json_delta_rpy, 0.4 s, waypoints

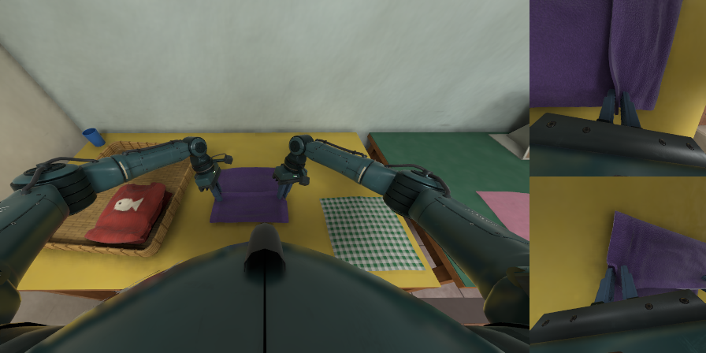R 486 -65 30, -25 24 -94, -42 85 33, 13. L 482 168 27, -25 -25 -94, -97 4 25, 12. Base. Head 0 50. Camera 106 0 588, 64 0 -77, 0 -100 0

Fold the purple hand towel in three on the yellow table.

{"right": {"position": {"x": 1.6, "y": -0.2, "z": 3.1}, "rotation": {"roll": 0.0, "pitch": 0.0, "yaw": -0.1}, "grip": 0.20}, "left": {"position": {"x": 1.7, "y": -0.2, "z": 3.5}, "grip": 0.20}, "base": {"forward": 0.0, "left": 0.2, "turn_left": 0.0}, "head": {"pan": 0.0, "tilt": -0.1}}
